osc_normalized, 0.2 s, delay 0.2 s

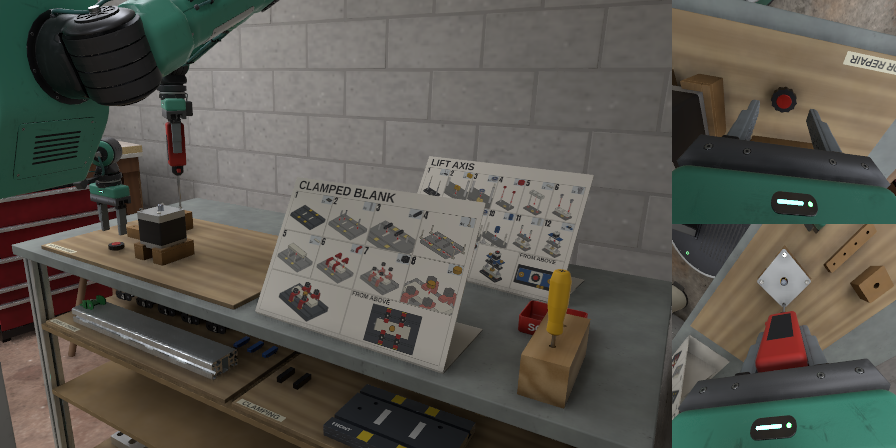R 556 47 301, -1 0 -100, 70 71 -1, 42. L 514 245 75, 0 1 -100, 18 98 1, 64. Base. Camera -552 -855 490, 89 37 -28, 38 -92 0

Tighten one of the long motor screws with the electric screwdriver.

[0.002, 0.001, -0.001, 0.000, 0.000, 0.000, 0.48, 0.004, -0.002, -0.007, 0.000, 0.000, 0.000, -0.16, 0.000, 0.000, 0.000]
